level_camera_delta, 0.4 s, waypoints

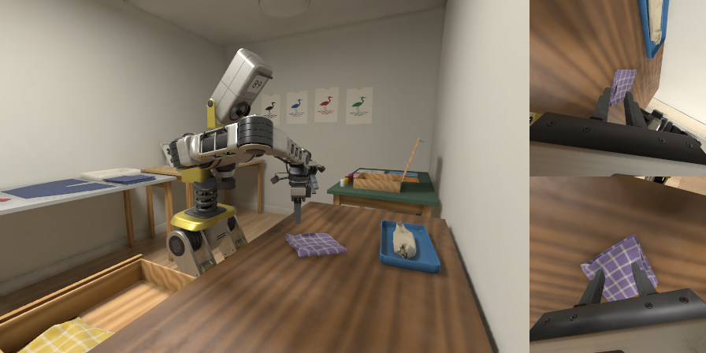R 116 303 909, 0 100 0, 8 0 100, 48. L 223 254 1156, 15 66 -74, 13 -76 -64, 24. Base. Camera 1203, 0 17 99, 100 0 0

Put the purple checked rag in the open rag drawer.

R569494431500472500500 L500500500 B500500500
